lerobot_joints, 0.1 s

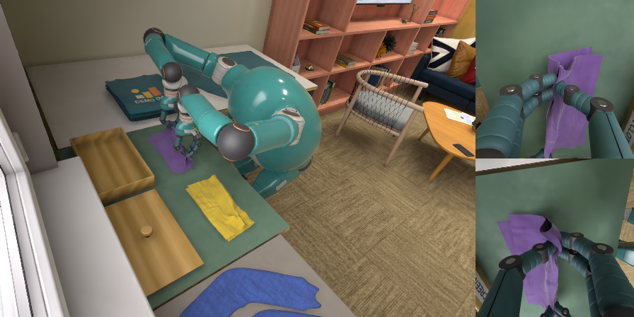R joints 134 69 -79 129 -74 87 87, 401 -112 51, 1 0 -100, -100 -6 0, 0, tips 0 -5 143, 12 9 146, -12 8 146. L joints 138 58 -83 123 -74 84 97, 402 57 46, -1 1 -100, 100 5 0, 0, tips 0 8 144, 12 -5 145, -12 -6 145. Torso joints 242. Base. Camera 725 820 724, -46 -62 -64, -86 49 14
{"right_j1.pos": 134.1, "right_j2.pos": 68.6, "right_j3.pos": -78.9, "right_j4.pos": 129.2, "right_j5.pos": -74.0, "right_j6.pos": 86.5, "right_j7.pos": 86.6, "right_grip.pos": 0, "right_thumb_x.pos": 0.0, "right_thumb_y.pos": -4.7, "right_thumb_z.pos": 143.4, "right_index_x.pos": 11.5, "right_index_y.pos": 9.4, "right_index_z.pos": 145.8, "right_middle_x.pos": -11.5, "right_middle_y.pos": 8.2, "right_middle_z.pos": 145.9, "left_j1.pos": 137.9, "left_j2.pos": 57.7, "left_j3.pos": -82.8, "left_j4.pos": 123.4, "left_j5.pos": -73.7, "left_j6.pos": 84.0, "left_j7.pos": 97.4, "left_grip.pos": 0, "left_thumb_x.pos": 0.0, "left_thumb_y.pos": 8.1, "left_thumb_z.pos": 143.5, "left_index_x.pos": 11.5, "left_index_y.pos": -5.3, "left_index_z.pos": 145.2, "left_middle_x.pos": -11.5, "left_middle_y.pos": -6.4, "left_middle_z.pos": 145.1, "t1.pos": 242.2, "forward.pos": 0.0, "left.pos": 0.0, "turn_left.pos": 0.0}

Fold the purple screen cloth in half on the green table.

{"right_j1.pos": 135.8, "right_j2.pos": 70.0, "right_j3.pos": -77.1, "right_j4.pos": 129.7, "right_j5.pos": -70.6, "right_j6.pos": 88.1, "right_j7.pos": 86.8, "right_grip.pos": 25, "right_thumb_x.pos": 0.0, "right_thumb_y.pos": -26.6, "right_thumb_z.pos": 145.4, "right_index_x.pos": 11.5, "right_index_y.pos": 26.0, "right_index_z.pos": 146.8, "right_middle_x.pos": -11.5, "right_middle_y.pos": 25.8, "right_middle_z.pos": 146.9, "left_j1.pos": 140.2, "left_j2.pos": 58.7, "left_j3.pos": -80.8, "left_j4.pos": 125.3, "left_j5.pos": -70.3, "left_j6.pos": 85.5, "left_j7.pos": 99.4, "left_grip.pos": 25, "left_thumb_x.pos": 0.0, "left_thumb_y.pos": 26.9, "left_thumb_z.pos": 145.4, "left_index_x.pos": 11.5, "left_index_y.pos": -26.1, "left_index_z.pos": 146.7, "left_middle_x.pos": -11.5, "left_middle_y.pos": -26.2, "left_middle_z.pos": 146.6, "t1.pos": 242.2, "forward.pos": -0.1, "left.pos": 0.0, "turn_left.pos": 0.0}
